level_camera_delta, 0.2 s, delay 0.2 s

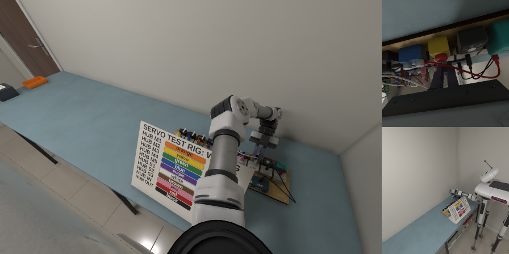R 295 584 372, -36 63 -69, 89 2 -45, 10. Base. Camera 645, 0 71 71, 100 0 0

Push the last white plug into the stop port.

R500514500501500499490 B500500500
